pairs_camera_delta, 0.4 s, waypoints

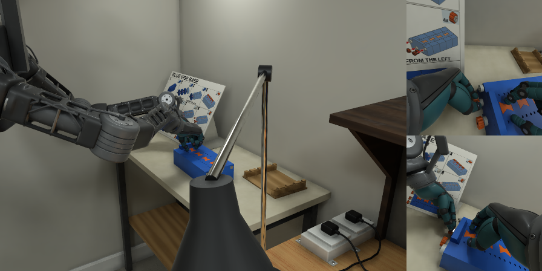R -46 42 1392, 5 78 62, 85 -36 38, 18, tips 16 31 125, 24 64 125, 6 64 125, -10 40 66. L -50 53 1479, 5 89 -45, -77 -25 -59, 4, tips 16 -31 125, 17 -56 125, 6 -45 74, -10 -40 64. Base. Camera 595, 0 -94 -34

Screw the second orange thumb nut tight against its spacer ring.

R: position x=-3 y=+15 z=+3 rotation rx=-0.3 ry=+0.2 rz=-0.1 grip=+9 thumb thumb_x=-4 thumb_y=-9 thumb_z=+1 middle middle_x=+0 middle_y=+1 middle_z=+0 ring ring_x=+0 ring_y=+0 ring_z=-1 | L: position x=-4 y=+5 z=+0 rotation rx=+0.0 ry=-0.1 rz=+0.3 grip=+11 thumb thumb_x=-1 thumb_y=+6 thumb_z=+0 index index_x=-2 index_y=-12 index_z=+1 middle middle_x=+0 middle_y=+1 middle_z=+0 ring ring_x=+0 ring_y=+0 ring_z=+1 | base forward=+0 left=+0 turn_left=+0.0
